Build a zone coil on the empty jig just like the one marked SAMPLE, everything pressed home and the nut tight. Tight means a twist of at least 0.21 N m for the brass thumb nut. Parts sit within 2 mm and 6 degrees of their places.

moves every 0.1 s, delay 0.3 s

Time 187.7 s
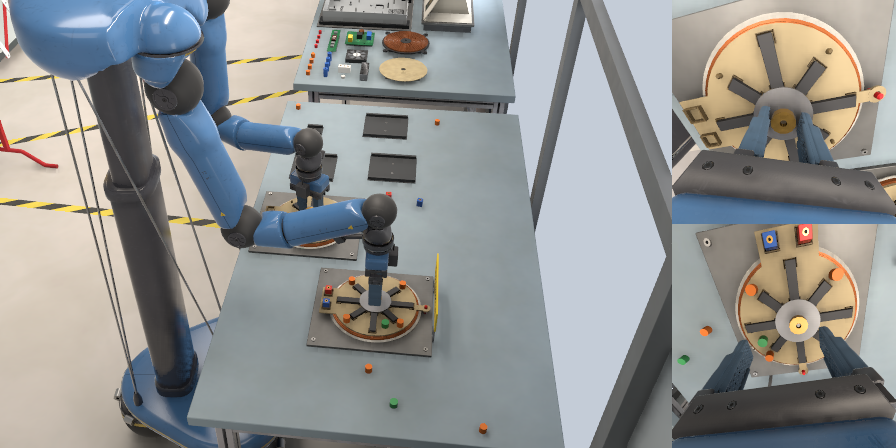C540 R528803546500600500509500600086e452766559 L487817632500600500595500470037e420770675

L500500500500448500500
L500500500500448500500
L500500500500449500500
L500500500499449500500
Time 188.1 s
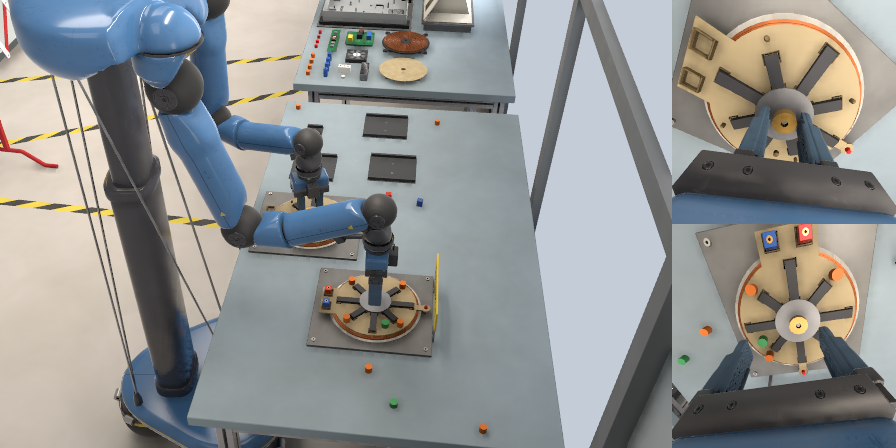C540 R528803546500600500509500600086e452766559 L487817632500600500584500555037e420770675

L500499500499449500500
L500499500500448500500
L500500500500448500500
L499500500500449500500
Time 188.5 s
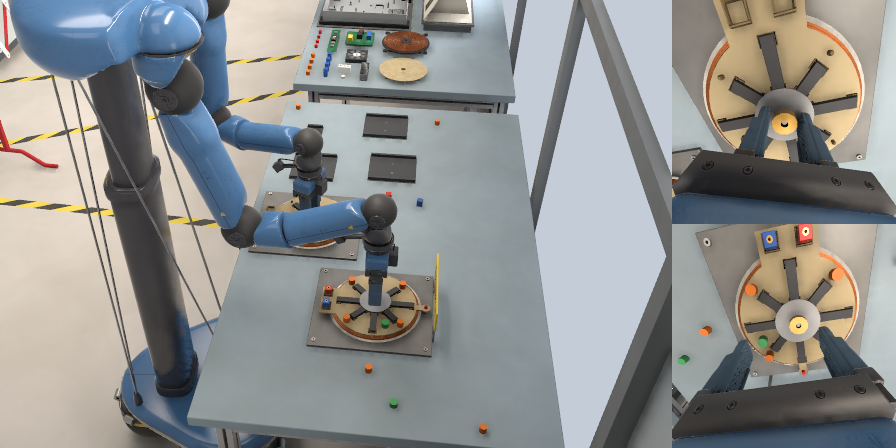C540 R528803546500600500509500600086e452766559 L487817632500600500521500598037e420770675

L499500500500449500500
L500500500500449500500
L500500500500449500500
L500500500500448500500
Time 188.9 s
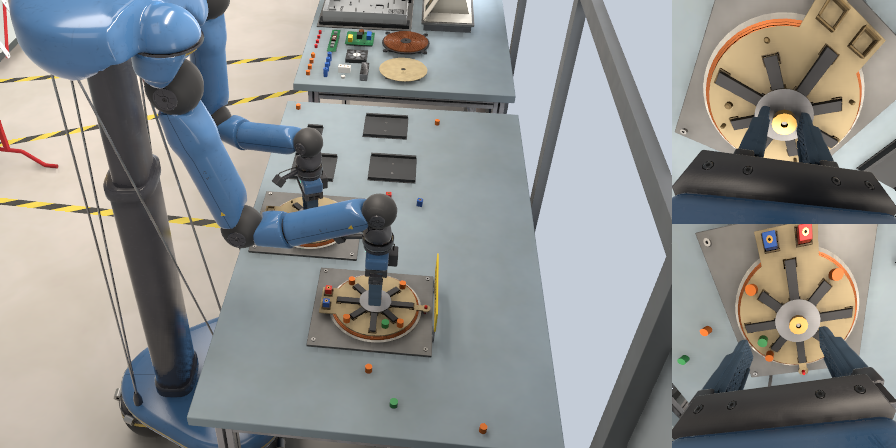C540 R528803546500600500509500600086e452766559 L487817632500600500445500584037e420770675

L500500500500448500500
L500499500500449500500
L500499500500449500500
L500500500500449500500
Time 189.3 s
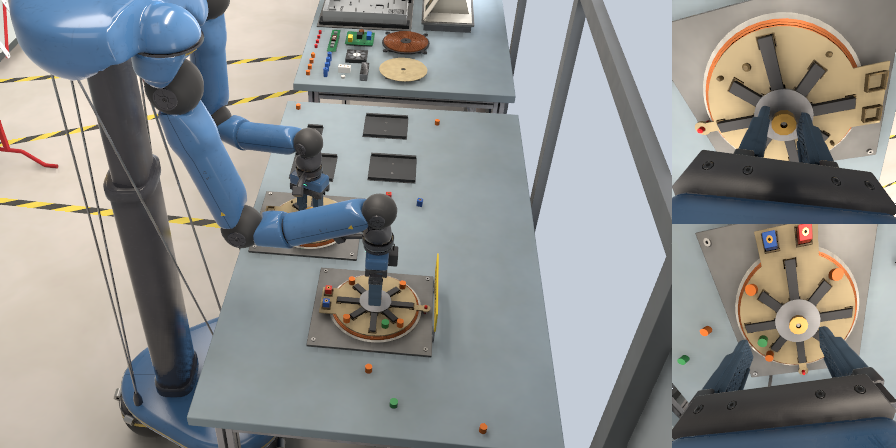C540 R528803546500600500509500600086e452766559 L487817632500600500404500529037e420770675

L500500500500460500500
L500500500500481500500
hold
hold
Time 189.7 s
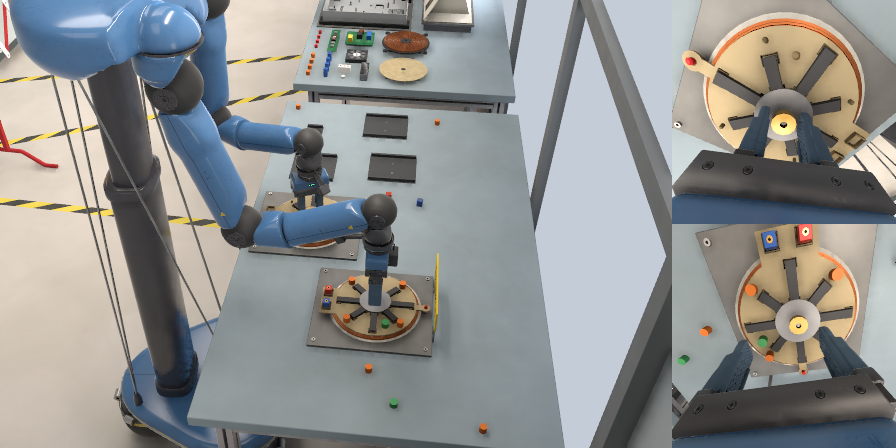C540 R528803546500600500509500600086e452766559 L487817632500600500408500460037e420770675

L500499500500500500463
hold
hold
hold
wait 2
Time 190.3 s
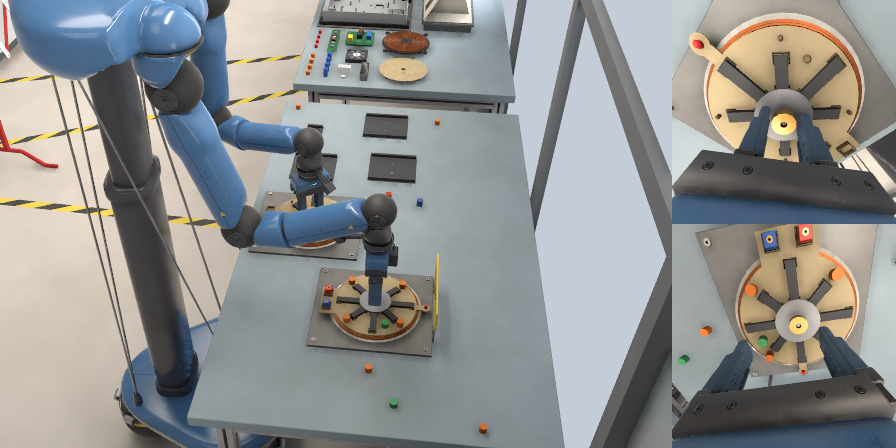C540 R528803546500600500509500600086e452766559 L487817632500600500410500456029e421770675

L499500500500512500500
L499500500500533500500
L499500500500547500500
L500500500500551500500
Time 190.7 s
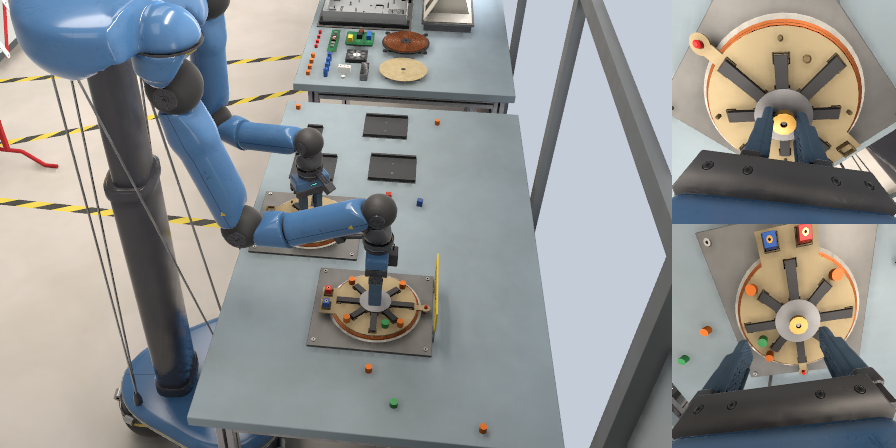C540 R528803546500600500509500600086e452766559 L487817632500600500407500463029e421770675

L500500500500551500500
L500500500500551500500
L500500500500552500500
L500500500500552500500
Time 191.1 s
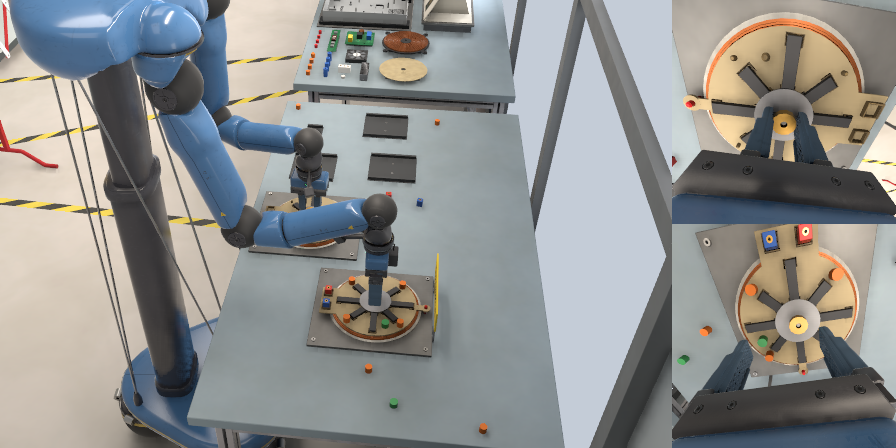C540 R528803546500600500509500600086e452766559 L487817632500600500410500544029e420770675

L500500500500552500500
L500500499500551500500
L500500499500551500500
L500500499500552500500
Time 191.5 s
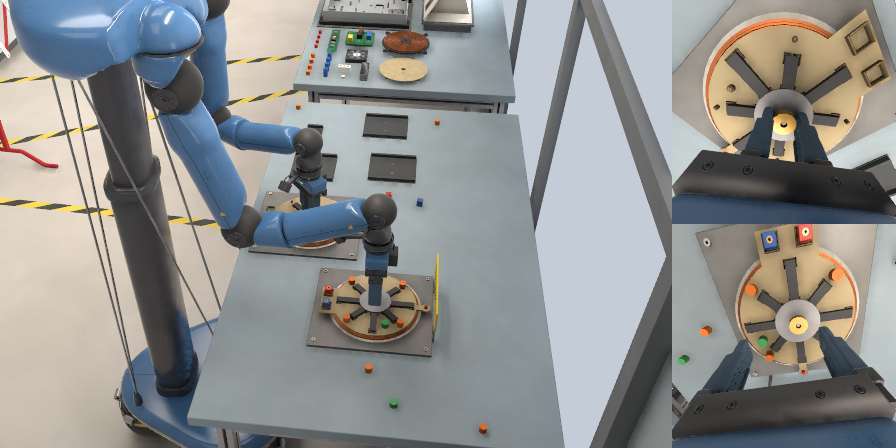C540 R528803546500600500509500600086e452766559 L487817632500600500459500591029e420770675

L500500499500552500500
L500500499500551500500
L500500499500551500500
L500500499500551500500
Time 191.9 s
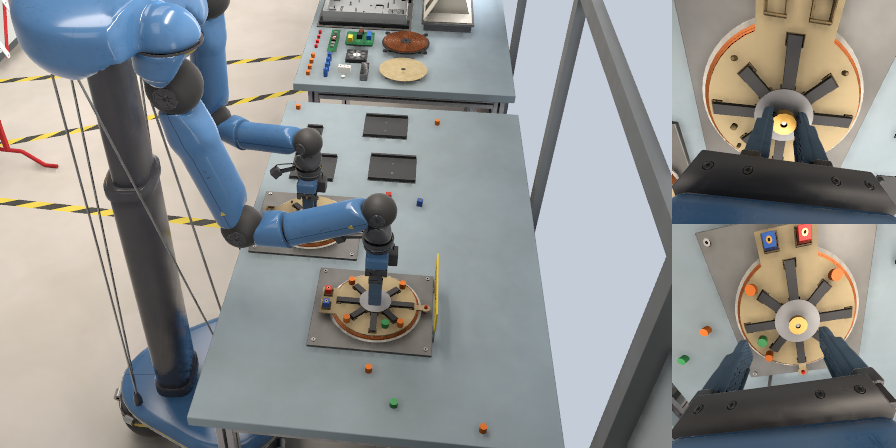C540 R528803546500600500509500600086e452766559 L487817632500600500536500593029e420770675

L500500499500551500500
L500500499500552500500
L500500498500552500500
L500500498500551500500
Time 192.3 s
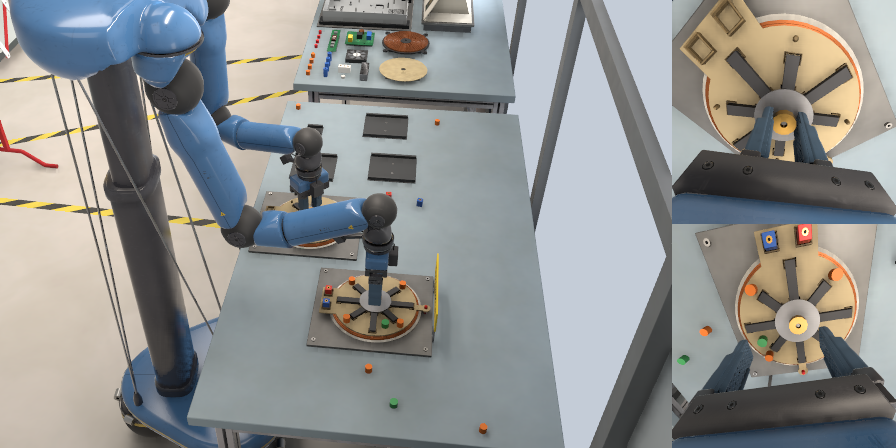C540 R528803546500600500509500600086e452766559 L487817632500600500595500532029e420770675

L500500498500551500500
L500500498500552500500
L499500498500552500500
L499500499500552500500
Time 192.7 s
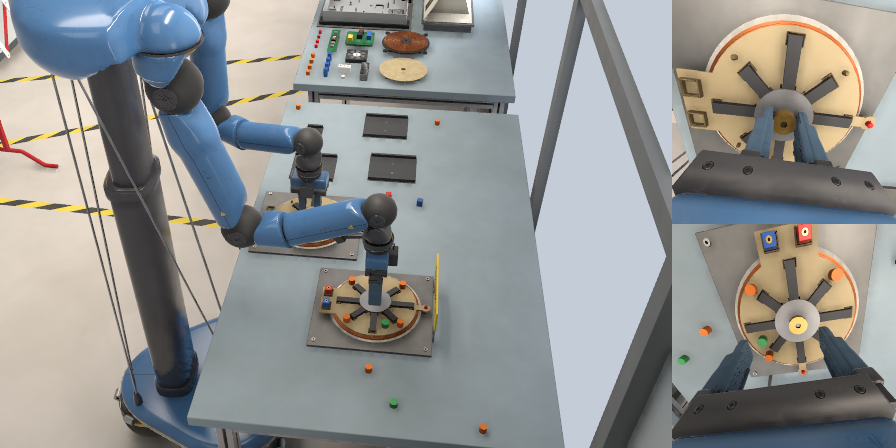C540 R528803546500600500509500600086e452766559 L487817632500600500590500456029e420770675

L499500499500551500500
L499500499500551500500
L499500499500552500500
L499500499500551500500
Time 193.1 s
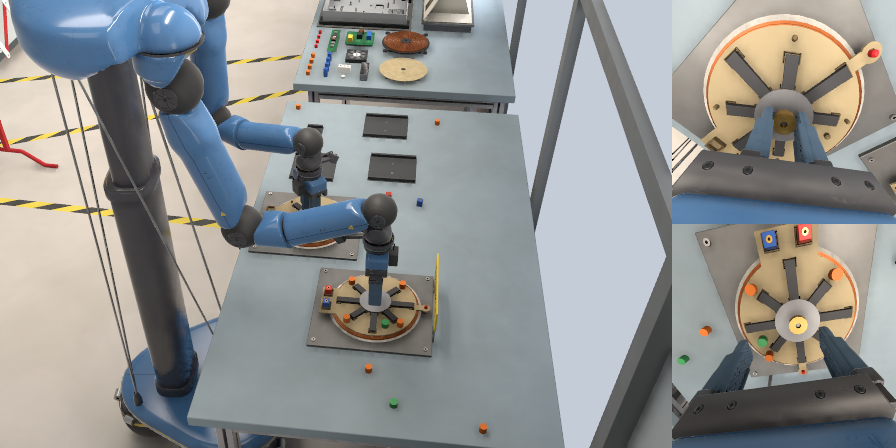C540 R528803546500600500509500600086e452766559 L487817632500600500541500409029e420770675

L499500499500539500500
L499500499500519500500
hold
hold
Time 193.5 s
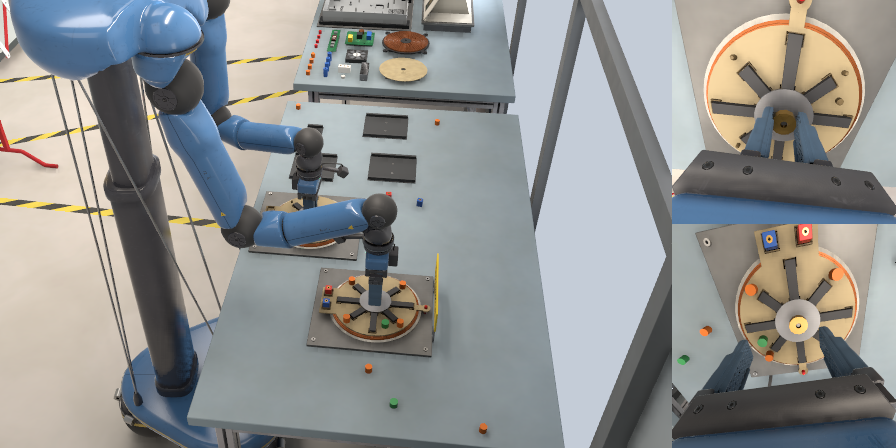C540 R528803546500600500509500600086e452766559 L487818632500600500472500404029e420770675

L499500499500500500510
L499500499500500500508
hold
hold
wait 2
